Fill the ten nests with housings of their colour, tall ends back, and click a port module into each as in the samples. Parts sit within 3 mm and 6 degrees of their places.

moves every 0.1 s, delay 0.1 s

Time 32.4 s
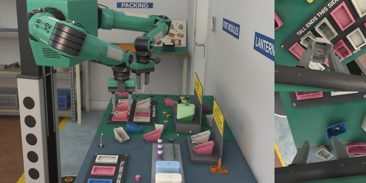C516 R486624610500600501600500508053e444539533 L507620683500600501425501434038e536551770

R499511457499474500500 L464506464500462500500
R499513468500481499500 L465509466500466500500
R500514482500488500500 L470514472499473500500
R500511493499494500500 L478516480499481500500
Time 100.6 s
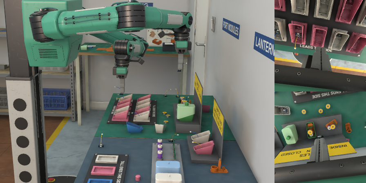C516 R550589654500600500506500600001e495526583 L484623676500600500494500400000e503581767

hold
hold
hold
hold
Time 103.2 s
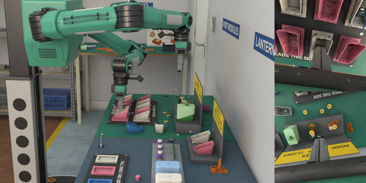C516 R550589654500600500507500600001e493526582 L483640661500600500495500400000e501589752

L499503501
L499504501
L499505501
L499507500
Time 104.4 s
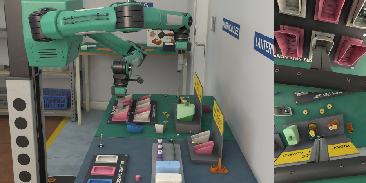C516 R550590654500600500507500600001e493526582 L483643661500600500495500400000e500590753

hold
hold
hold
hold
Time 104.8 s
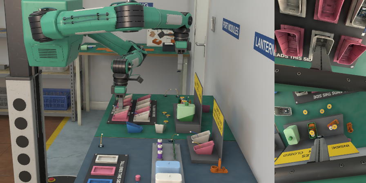C516 R550589654500600500507500600001e493526582 L483642661500600500495500400000e500590753

L500501501
L500502501
hold
hold
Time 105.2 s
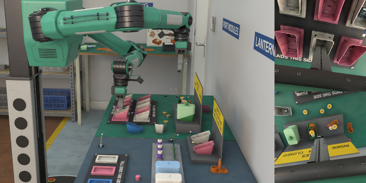C516 R550589654500600500507500600001e493526582 L483642661500600500495500400000e500590753

hold
L499500501500500500510
L499500501500500500508
hold
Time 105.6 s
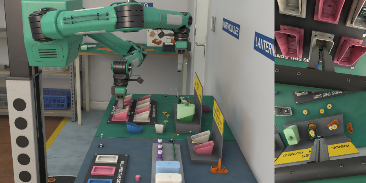C516 R550589654500600500507500600001e493526582 L483642661500600500495500400009e500590753

hold
hold
hold
L500494500
L500485500
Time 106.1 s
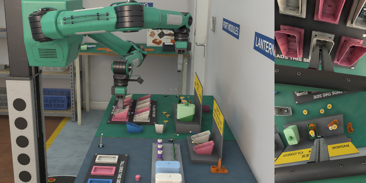C516 R550589654500600500507500600001e493526582 L483642661500600500495500400007e500590753

L500476501500501500500
L501470504500504500500
L506470511500509500500
L513475521500515500500e511477521
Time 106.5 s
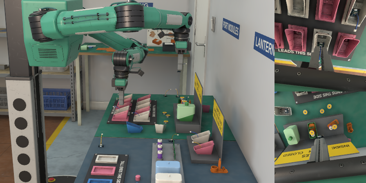C516 R550589654500600500507500600001e493526582 L484632662500600500490500400007e502586753

L519481530500522500500
L525487538500528500500
L528491542500533500500
L527495542500537501500
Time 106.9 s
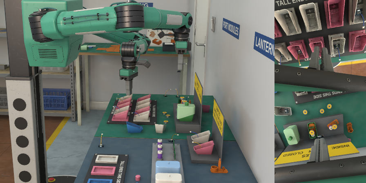C516 R550589654500600500507500600001e493526582 L494624676500600500455500411007e506576766

L527497541500539501500
L526497540500539500500
L526498539500540500500e492479537
L526498538500541500500e491479535
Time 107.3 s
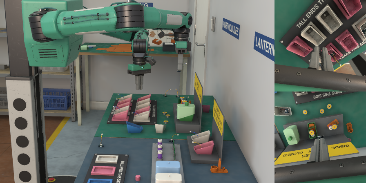C516 R550589654500600500507500600001e493526582 L505623692500600500417500445007e504567786

R495502502 L525499538500541500500
R489507505 L525500538500541500500
R480514510 L526500538500541499500
R471521515 L525500539500540499500
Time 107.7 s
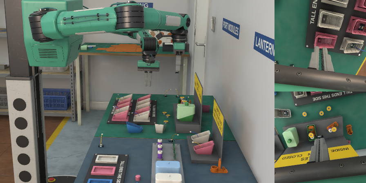C516 R547592656500600500507500600001e493526581 L518623711500600500401500512007e499559801

R464527519 L526501539500539500500
R460531521500499500500 L527501540500539500500e487489521
R459532522 L527503540500538500500e488490518
R459532522 L527507541500535500500e488495516
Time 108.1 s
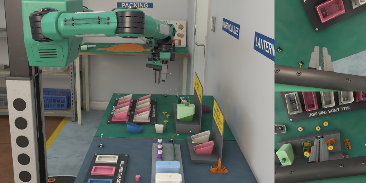C516 R532605664500600499506501600001e494531582 L530624729500600500425500566007e492554812

R461533521 L525511537500529499500e490499512
R462534520 L520514530500523499500e494500507
R467532517501499501500 L513516520500516499500e497505502
R474528512 L506515510500510500500e500508498
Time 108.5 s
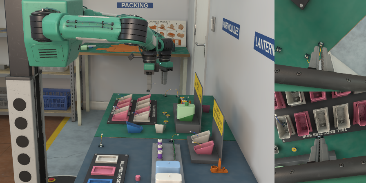C516 R515620674500600499505501600001e497539586 L541630745500600500458500591007e487553818

R482522508 L502510503500506500500e502504497
R489517504 Le502503497
R495510501
R498504500
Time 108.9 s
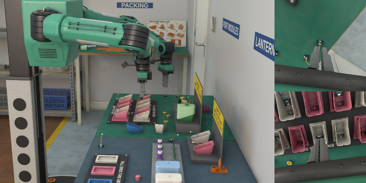C516 R509629677500600500505500600001e498545590 L542634746499600500465500594007e487555818

hold
L499499499
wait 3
R499498498 L499498498
hold
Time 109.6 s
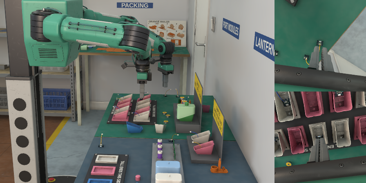C516 R508630677499600500505500600001e498546590 L542634746500600500464500593007e487555818

L499499498
hold
hold
R501505498 L499506500501500499513
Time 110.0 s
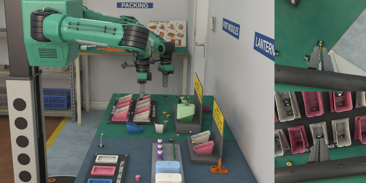C516 R508630677499600500505500600001e498546590 L542634746500600500464500593007e487555818

R501512496500500499500 L499514500
R500519497 L499520500
R500522499 L499521500
R499518500 L499516500
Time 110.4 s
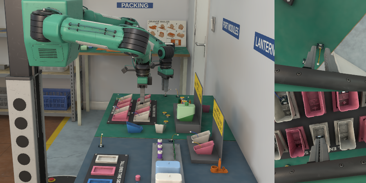C516 R509636676500600500505500600001e498549590 L542641746500600500464500593020e487557817

R499512499 L499510500
R499505499 L498504499
hold
L499499499
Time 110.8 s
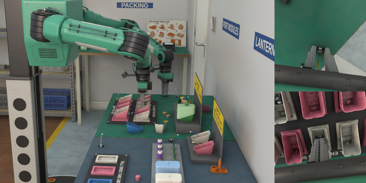C516 R509641676500600500505500600001e497552591 L542645746500600500464500593020e487560816

hold
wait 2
R499501499 L499499499500500500480
R499502499500501500500
R499503500
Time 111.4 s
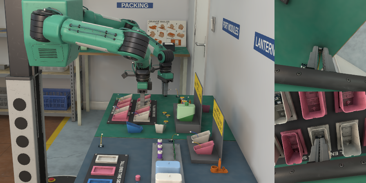C516 R509641676500600500505500600001e497552591 L542645746500600500464500593002e487560816

R499504500
R499506499
R499507499
R499510499
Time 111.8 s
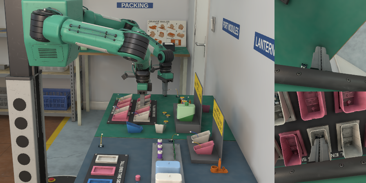C516 R509643676500600500506500600001e497554591 L542645746500600500464500593000e487560816

R499512499
R499512499
R499511499 L500499500
R499506499
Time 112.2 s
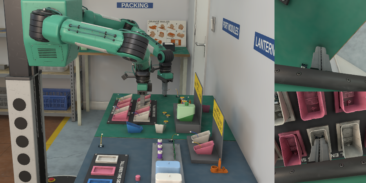C516 R509643676500600500506500600001e497554592 L542645746500600500464500593000e487560816

R498501499
R498498499
R499497499
R499496499
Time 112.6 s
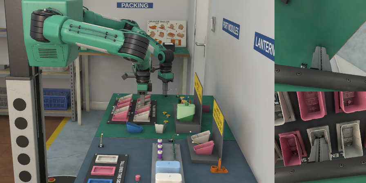C516 R509643676500600500506500600001e497554591 L542645746500600500464500593000e487560816

hold
hold
hold
R499490499 L499489499
R499480499 L499478499
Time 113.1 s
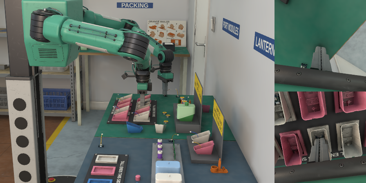C516 R509642676500600500506500600001e497553591 L542645746500600500464500593000e487560816

R499473499500503500500e501483497 L499468499500499500500e501485503
R498473499500510500500 L498464499500496500500e501482504
R499479500500523500500 L497470499500484500500
R499486500500535501500 L495480500500469500500
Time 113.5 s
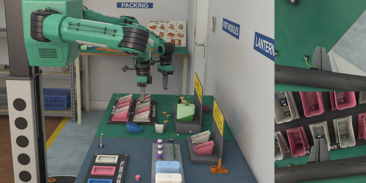C516 R509632676500600500513500599001e498547590 L542633746500600500462500592000e487554818

R499490499500542501500 L493486500500460501500
R499492499500545500500 L490489500500456501500
R498492499500545500500e499501498 L489492500501455500500
R498492499500546500500e499501498 L488494500501454500500
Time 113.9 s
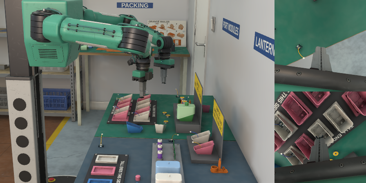C516 R509627676500600500567500574001e497548588 L539626746500600500418500558000e485553821

R498493499500546500500e499502498 L488495500500454500500
R497493500500545500500 L488496500500454500500
R497494500500545500500 L488496500500454500500e496502503
R496496499500546501500 L488496500500454500500e497501502
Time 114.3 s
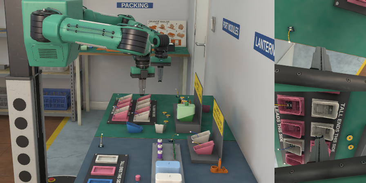C516 R508624676500600500599500513001e496548587 L534624747500600500400500491000e482554823

R495500499500546501500 L488497500501454500500e496501504
R496504499500546500500 L487498500500454500500e496502503
R497506499500546500500 L487498500500455500500
R498507499500546500500 L486498500500457501500
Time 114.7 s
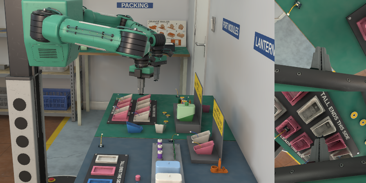C516 R507624676500600500589500454001e496551586 L530623747500600500424500435000e480554825

R499507499500544500500 L486498500500463501500
R498507499500542500500 L488498500500469500500
R499507499500537500500 L490499500500478500500
R499506499500531500500 L492499500500486500500
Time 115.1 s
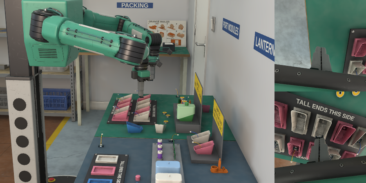C516 R507627676500600500532500405001e494557586 L524623747500600500480500402000e477556828

R499505500500522500500 L496499499501493500500
R499504500500514500500 L498499499
R499501499500507500500e501498501 L499499499500500500500
hold
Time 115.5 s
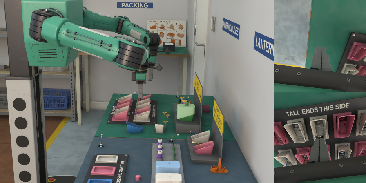C516 R507630676500600500496500400001e494561586 L522623747500600500494500400000e476556828

hold
hold
R499506500
R500513500
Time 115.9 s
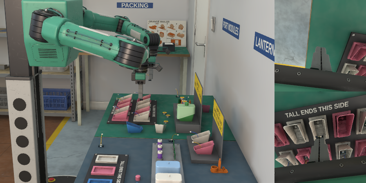C516 R507630676500600500494500400001e494560586 L522622747500600500494500400000e476556828

R500518499
R499520499
R498517499
R499511499
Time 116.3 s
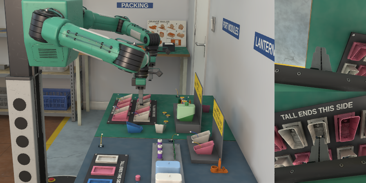C516 R507638676500600500494500400001e493564587 L522623747500600500494500400000e476556828

R499505499
hold
hold
hold
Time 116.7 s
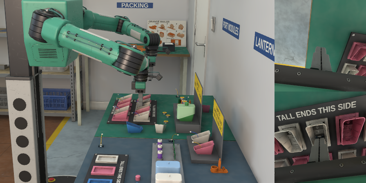C516 R507641676500600500495500400001e493566587 L522623747500600500494500400000e476556828

R500500500500501500500
R500501500
R499503499
R499504499
R499506499
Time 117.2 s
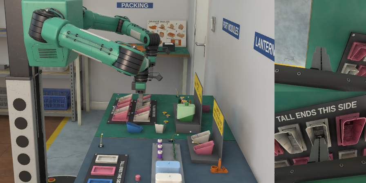C516 R507642676500600500494500400001e493567587 L522623747500600500494500400000e476556828

R499507500
R499509499
R499511499
R499511499
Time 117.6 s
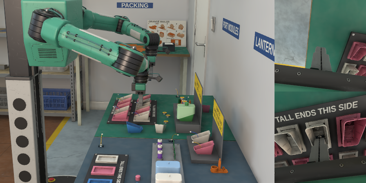C516 R507643676500600500494500400001e493567588 L522622747500600500494500400000e476556828

R499510499
R499506499
R499500499
R499498499
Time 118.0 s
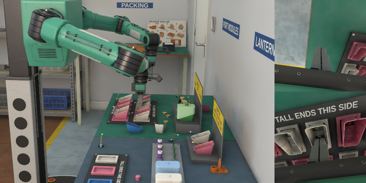C516 R507643676500600500494500400001e493568588 L522623747500600500494500400000e476556828

R499496499
hold
hold
hold
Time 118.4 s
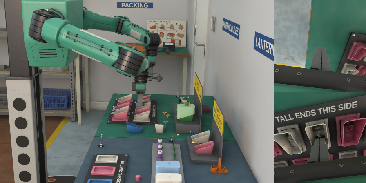C516 R507642676500600500494500400001e493567587 L522623747500600500494500400000e476556828

hold
R499501500500501500500
R499502500
hold
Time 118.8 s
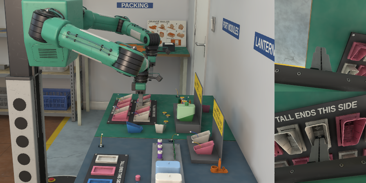C516 R507643676500600500493500400001e493567588 L522622747500600500494500400000e476556828

hold
hold
R499500499500500500510
R499500499500500500508
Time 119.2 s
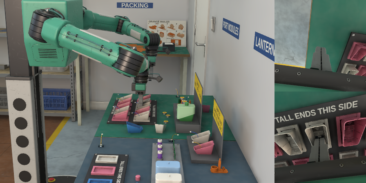C516 R507643676500600500493500400001e493568588 L522622747500600500494500400000e476556828

hold
hold
R499493499
R499483499
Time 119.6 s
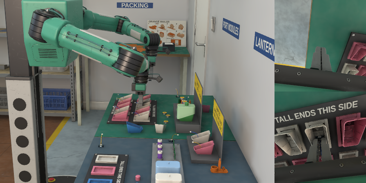C516 R507643676500600500493500400007e493568588 L522623747500600500494500400000e476556828

R498474498500499500500 L496499495
R497469495500498500500 L492498486
R494470486500495500500 L486497474e515502486
R490475473500491500500 L479496460e522504479
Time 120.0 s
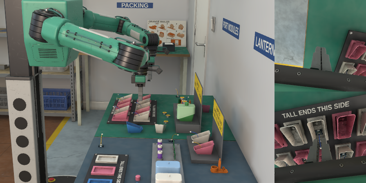C516 R506631675500600500495500400007e493563586 L520622744500600500494500400000e477557827

R485483461501487500500 L474495451e526508473
R481489450500482500500e474483454 L471496446e530511466
R479492445500479500500e468483451 L470497446e530512460
R478495443500477500500e461486450 L470498446e529514455
